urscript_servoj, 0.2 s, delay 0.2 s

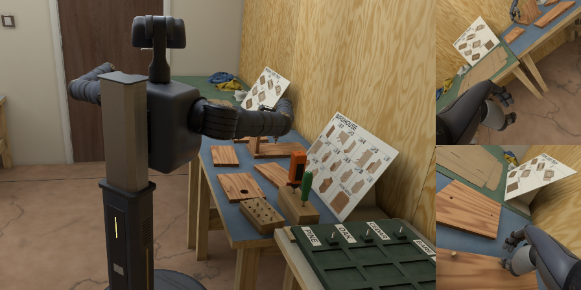R joints 75 16 -72 41 73 -51 -4, 762 -136 48, 1 0 -100, 90 43 1, 17, tips 14 31 124, 24 63 125, 6 63 125, -10 40 66, -22 39 60. L joints 46 74 -34 59 108 -80 -67, 495 586 108, 1 0 -100, -71 70 -1, 17, tips 15 -31 124, 24 -63 125, 6 -63 125, -10 -40 66, -21 -39 59. Torso joints 635. Base. Camera -880 -794 723, 79 48 -39, 54 -84 6
servoj([1.3126, 0.2794, -1.2622, 0.7084, 1.2704, -0.8838, -0.0617]) # right
rq_move(211) # right
set_thumb([0.014, 0.031, 0.124]) # right
set_index([0.024, 0.063, 0.125]) # right
set_middle([0.006, 0.063, 0.125]) # right
set_ring([-0.010, 0.040, 0.066]) # right
set_little([-0.022, 0.039, 0.060]) # right
servoj([0.7988, 1.2953, -0.5855, 1.0321, 1.8822, -1.4047, -1.1749]) # left
rq_move(210) # left
set_thumb([0.015, -0.031, 0.124]) # left
set_index([0.024, -0.063, 0.125]) # left
set_middle([0.006, -0.063, 0.125]) # left
set_ring([-0.010, -0.040, 0.066]) # left
set_little([-0.021, -0.039, 0.059]) # left
set_torso([0.635])
set_base([0.000, 0.000, 0.0000])

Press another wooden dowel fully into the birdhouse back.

servoj([1.3518, 0.3141, -1.2491, 0.7858, 1.2543, -0.9496, -0.0143]) # right
rq_move(209) # right
set_thumb([0.017, 0.030, 0.125]) # right
set_middle([0.006, 0.063, 0.126]) # right
set_ring([-0.010, 0.040, 0.065]) # right
set_little([-0.021, 0.039, 0.060]) # right
servoj([0.7973, 1.2988, -0.5844, 1.0359, 1.8848, -1.4045, -1.1736]) # left
rq_move(208) # left
set_thumb([0.015, -0.031, 0.125]) # left
set_middle([0.006, -0.062, 0.125]) # left
set_base([0.000, 0.000, 0.0001])
